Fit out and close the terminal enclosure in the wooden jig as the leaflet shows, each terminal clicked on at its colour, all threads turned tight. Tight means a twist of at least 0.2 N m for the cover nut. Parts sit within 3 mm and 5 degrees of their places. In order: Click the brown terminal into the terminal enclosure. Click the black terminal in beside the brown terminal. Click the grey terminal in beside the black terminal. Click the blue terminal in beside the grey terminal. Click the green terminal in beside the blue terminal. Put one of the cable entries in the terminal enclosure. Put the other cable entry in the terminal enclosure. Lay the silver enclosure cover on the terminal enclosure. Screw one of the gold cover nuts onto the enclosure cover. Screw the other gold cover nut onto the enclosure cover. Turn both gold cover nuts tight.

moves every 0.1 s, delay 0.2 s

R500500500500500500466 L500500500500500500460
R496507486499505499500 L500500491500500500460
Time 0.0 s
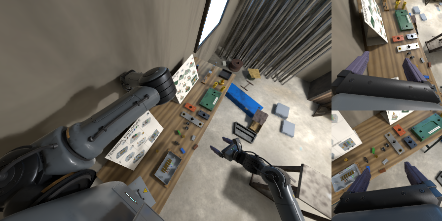C564 R581682283467576556585499552094e600614171 L486669366555575536556499417094e492567308

R489517464498513498500 L500501477500500500460e507496494
R483525447497518498500 L500502467500500500460e505489496
R482525445498519498500 L500502465500500500460e502487496
R483525447500519498500 L501500467500500500472e500485501
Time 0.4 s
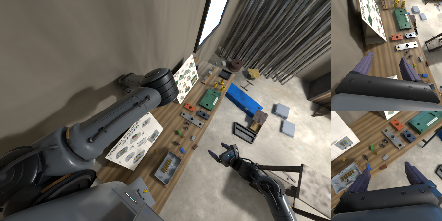C564 R577688269479579558593498537080e598613157 L486669357555575536556499417060e494565306

R483525446500519499500 L501501466e502490497
R483525446501519499500 L500502467e501493498
R484524447502519498500 L500502466e497492503
R483524447503519498500 L500501466e499495501
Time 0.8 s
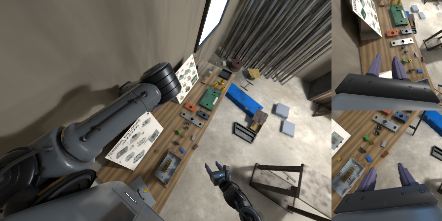C564 R570699246497579561599496509060e592608138 L486670343555575536556499417032e495560305

R484524447504519498500 L500501466e501499499
R484525446505519498500 L501501466e500500500
R483525446507518499500 L500501467e503506497
R483525446508518499500 L500501476e505509496
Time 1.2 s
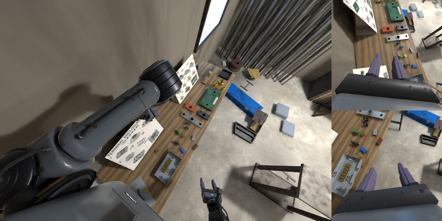C564 R562710223517576563598495481060e581610126 L486670328555575536556499417032e495559305

R484524446508518498500 L501501489e503505496
R482524448509518498500
R482523448510517499500
R486517461507512499500
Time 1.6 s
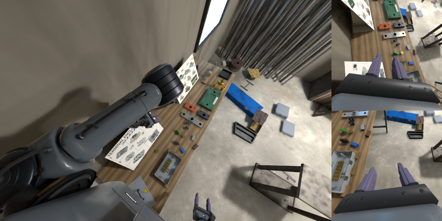C564 R555720199535568565589497455060e562616118 L486670321555575536556499417032e496561303

R494507483503505499500
R500502498
hold
hold
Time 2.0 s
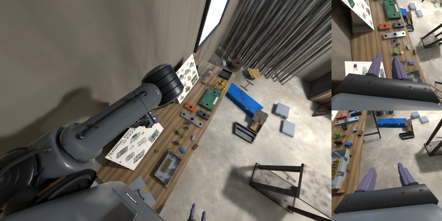C564 R551724188543563565584500445060e553618116 L486670321555575536556499417032e496561303

hold
hold
R501500502
hold
hold
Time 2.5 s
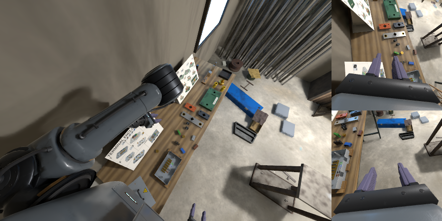C564 R551724188543563565584500445060e552619116 L486670321555575536556499417032e496561303

hold
hold
B500499505
B501496512
B501494520
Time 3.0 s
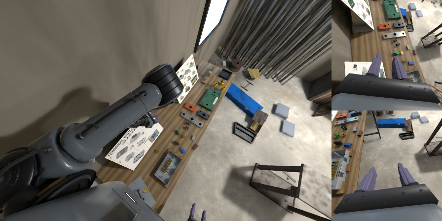C564 R552724189542563565584500445060e553619117 L486670321555575536556499417032e496561304

B502491528
B502489535
B502487542
B503485549
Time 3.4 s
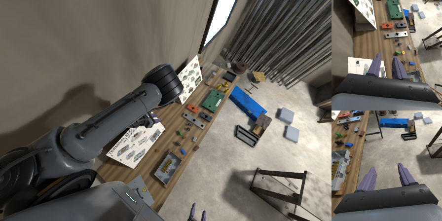C564 R552724189542563566584500446060e554619117 L485670321555575537557499418032e495561304

B504483555
B504482561
B505480566
B505479571
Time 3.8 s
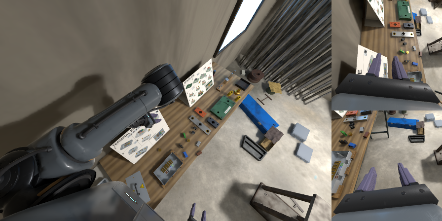C564 R558729188539563567586500450060e565624117 L486675317554575539560499420032e495566299

B505478575
B505477577
B506476579
B506475581
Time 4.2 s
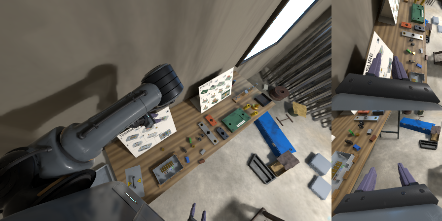C564 R558729188538563568587500451060e567624119 L484675317553575539561499421032e493566299

L500500500 B506475582
B506475582
B506475581
B506476580
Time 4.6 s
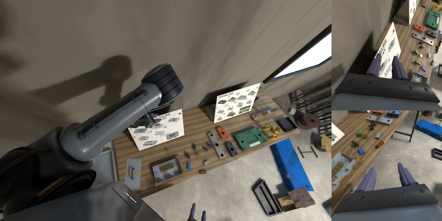C565 R556726186541563566585500448060e560620114 L487672317554575538558499419032e497563300

B506477578
B505478575
B505479571
B505480567
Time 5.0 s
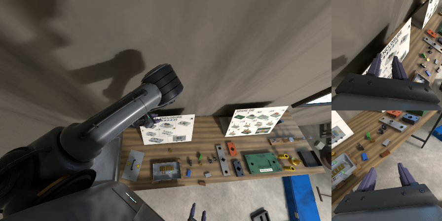C565 R559729187538563568587500451060e569624117 L485675314553575540561499421032e494566297

B504481562
B503483556
B503485550
B503487543
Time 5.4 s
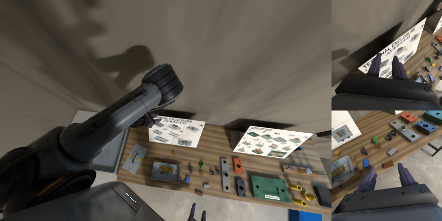C566 R559731181540563567586500449060e566625111 L488677311554575539559499420032e497568293

B502489537
B502491529
B501493521
B501496513
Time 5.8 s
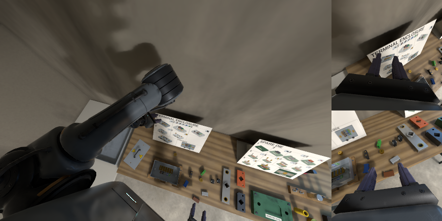C565 R556725188540563567586500449060e561620116 L486671318554575538559499419032e496562300

B500498506
hold
hold
hold
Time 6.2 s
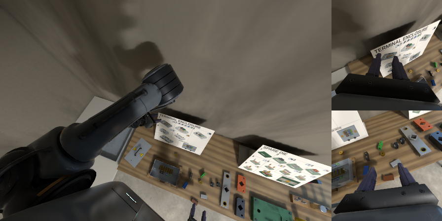C565 R555725186542563566585500447060e557620114 L488671318555575537557499418032e498562300

hold
R499518503
R499535506
R498538507
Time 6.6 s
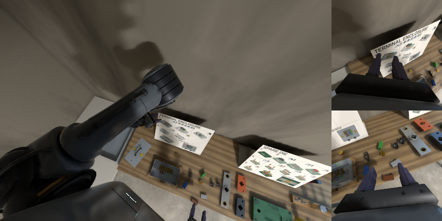C565 R555729186542563566585500447060e555622115 L488671318555575537557499418032e498562300

R499531504
R500518501
hold
hold
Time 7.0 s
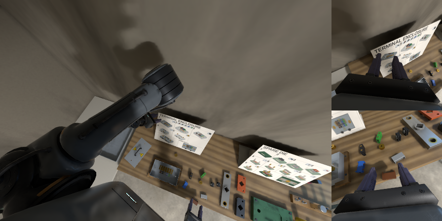C565 R554742189542563566584500446060e548630122 L488671318555575537557499418032e498562300

hold
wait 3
R500500499
hold
hold
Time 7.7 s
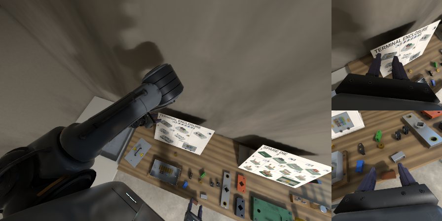C565 R554742189542563566584500446060e548630122 L488671318555575537557499418032e498562300

hold
R499512500
R499523500
R499521501
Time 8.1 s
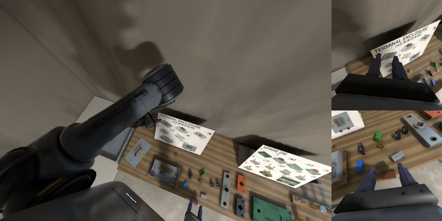C565 R554744188542563566584500447060e547631123 L488671318555575537557499418032e498562300

R500513499
R501506499
R500502500500500501500
hold
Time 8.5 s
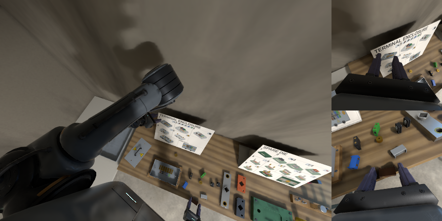C565 R554750188542563566584500447060e543635128 L488671318555575537557499418032e498562300

hold
R499500500500500500460
R500500500500500500460
R500500500500500500460
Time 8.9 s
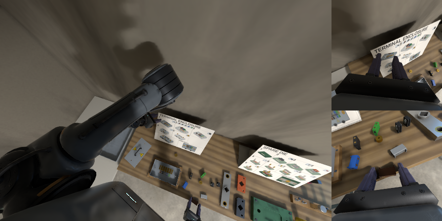C565 R554750188541563566584501447060e544635128 L488671318555575537557499418032e498562300

R500500500500500500460
R500500500500500500460
R500500500500500500490
R500497500500500500490
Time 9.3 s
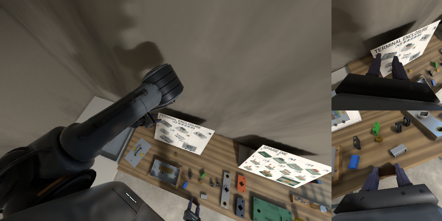C565 R554750188541563566585500447045e543635128 L488671318555575537557499418032e498562300

R498481502500500502490
R494466505500502506500
R483472516499506517500
R469486530499510528500
R461493538497513534500
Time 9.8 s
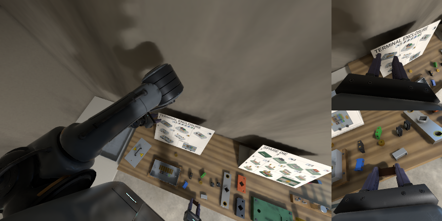C565 R553742189539565565584504445045e549630122 L488671318555575537557499418032e498562300

R458496538495515537500
R458497537493516537500
R457496538491517537500
R457495538489518536500
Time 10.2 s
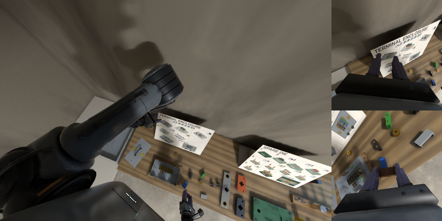C565 R537738204516581556561536430045e555627121 L488671318555575537557499418032e498562300

R458495538487518535500
R458495538484518534500
R458495538482518533500
R458494537480518532500
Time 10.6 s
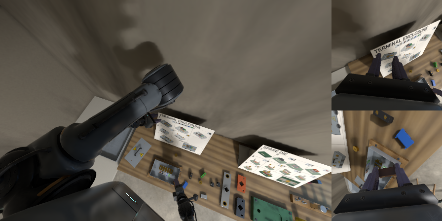C565 R516736222478589540511543410045e552637132 L488671318555575537557499418032e498562300

R461496535480516530500e470527553
R469503529483512523500
R477512520487508516500
R488521510492505509500
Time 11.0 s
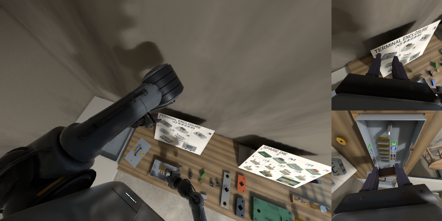C565 R499734237448582525474513404045e541647152 L488671318555575537557499418032e498562300

R496525504
R499518500
hold
hold
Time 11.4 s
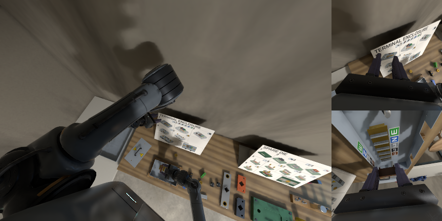C565 R494743241440578520468500405045e539650162 L488671318555575537557499418032e498562300

hold
R500506500
R500511500
R499511500500500501500
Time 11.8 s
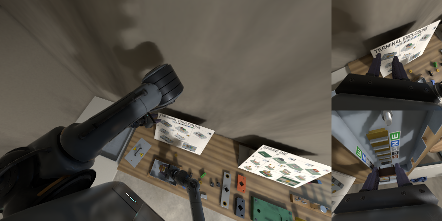C565 R494744241441578521467500405045e539650163 L488671318555575537557499418032e498562300

R500509500
R501507500
R500506500
R499505500
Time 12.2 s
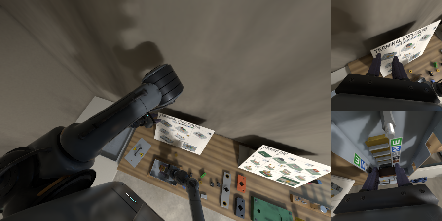C565 R494748241440577521468500405045e539650166 L488671318555575537557499418032e498562300

R500503500
R500504500
R500505500
R500506500
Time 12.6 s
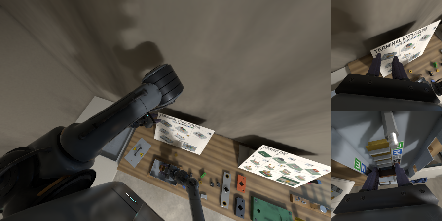C565 R494750241439577521468500405045e539651167 L488672318555575537557499418032e498562300

hold
R499503500
R499500500
R499499500
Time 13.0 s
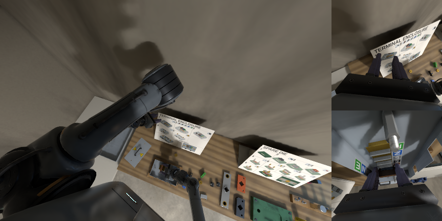C565 R494750241439577521468500405045e539651167 L488672318555575537557499418032e498562300

hold
hold
R499499500500500500510
R499499500500500500506
hold
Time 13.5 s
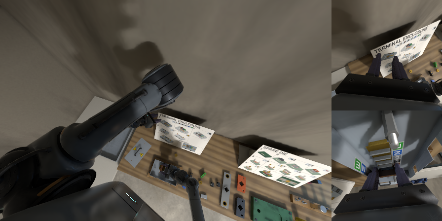C565 R494750241440578520468500405045e539651166 L488671318555575537557499418032e498562300

hold
hold
hold
R503491500500500499500
R507475500499500497500
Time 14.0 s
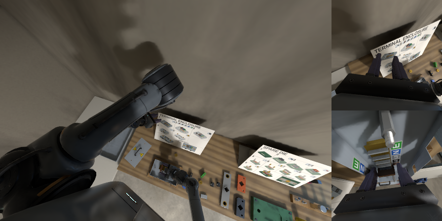C565 R493750241440577520468500405054e539651166 L488671318555575537557499418032e498562300

R520472497495501489500
R538484491491501477500e506496479
R551494487488501469500
R557497486486501466500
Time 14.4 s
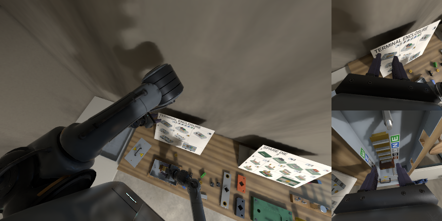C565 R500741240451585517467499406051e541649157 L488671318555575537557499418032e498562300

R560496487486501465500
R560495486486501465500
R560495485486502465500
R560494486487502465500
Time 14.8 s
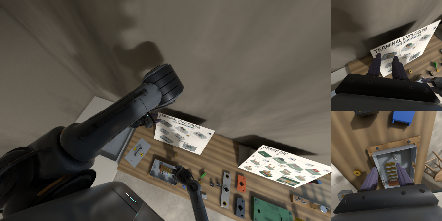C565 R525739234499600499465498406051e553647159 L488671318555575537557499418032e498562300

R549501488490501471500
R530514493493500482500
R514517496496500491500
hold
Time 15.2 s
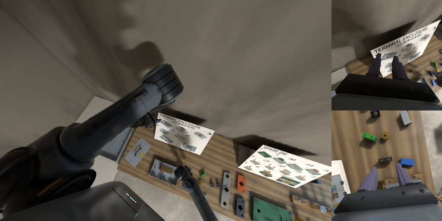C565 R547738229542589483463500407051e565646173 L488671318555575537557499418032e498562300

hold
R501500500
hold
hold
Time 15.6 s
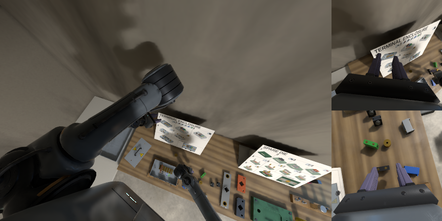C565 R549742229546587481462500407051e565646175 L488671318555575537557499418032e498562300

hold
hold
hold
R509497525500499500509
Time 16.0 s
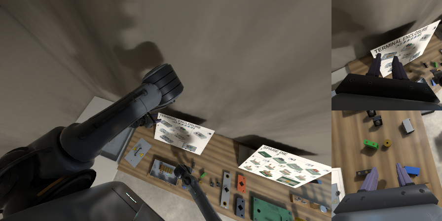C565 R549742229546587481462500407051e565646175 L488671318555575537557499418032e498562300

R518494548
R519498553501499499500
R514504538
R507505519500499500500
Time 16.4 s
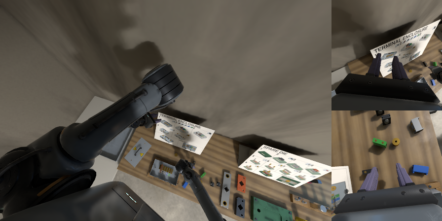C565 R554740242546587482463500407051e562646185 L488671318555575537557499418032e498562301

R502501507
hold
R500500500
hold
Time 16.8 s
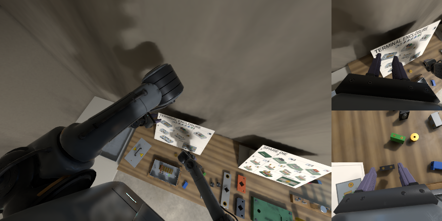C565 R556742249547587482464500407060e561646189 L488671318555575537557499418032e498562300

hold
R500513500
R500524500
R500522500
R500513500
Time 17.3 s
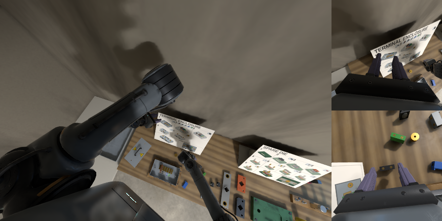C565 R557746249547586482464500407060e559646193 L488671318555575537557499418032e498562300

R500506500
hold
R500500500
hold
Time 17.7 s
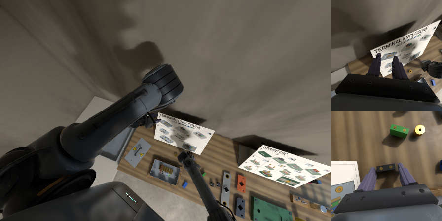C565 R556751249547586482464500407060e558646195 L488671318555575537557499418032e498562300

R500500500500500501460
R500500500500500500460
R500500500500500500460
R500500500
R500500500500500500460
